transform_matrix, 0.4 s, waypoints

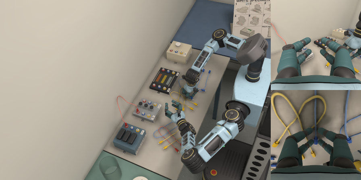R 414 -91 24, 9 -6 -99, -52 -85 0, 12, tips 18 -15 130, 19 13 130, -19 13 129, -19 -13 129. L 458 122 154, 76 -64 0, -64 -76 0, 25, tips 19 21 131, 19 -21 131, -19 -20 131, -19 20 131. Base. Camera -8 1064 1615, 38 -51 -77, -88 -45 -13
right matrix: 0.846 -0.525 0.091 0.414 -0.521 -0.851 -0.059 -0.091 0.108 0.002 -0.994 0.024; gripper: 0.012; thumb: 0.018 -0.015 0.130; index: 0.019 0.013 0.130; middle: -0.019 0.013 0.129; ring: -0.019 -0.013 0.129
left matrix: 0.002 -0.645 0.765 0.458 -0.001 -0.765 -0.645 0.122 1.000 0.000 -0.002 0.154; gripper: 0.025; thumb: 0.019 0.021 0.131; index: 0.019 -0.021 0.131; middle: -0.019 -0.020 0.131; ring: -0.019 0.020 0.131
base: 0.000 0.000 0.000

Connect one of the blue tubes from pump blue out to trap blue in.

right matrix: 0.845 -0.527 0.092 0.414 -0.523 -0.850 -0.059 -0.092 0.109 0.001 -0.994 0.013; gripper: 0.018; thumb: 0.019 -0.018 0.131; index: 0.019 0.017 0.131; middle: -0.019 0.017 0.131; ring: -0.019 -0.017 0.131
left matrix: 0.002 -0.645 0.764 0.458 -0.001 -0.764 -0.645 0.122 1.000 0.000 -0.002 0.154; gripper: 0.026; middle: -0.019 -0.021 0.131; ring: -0.019 0.021 0.131
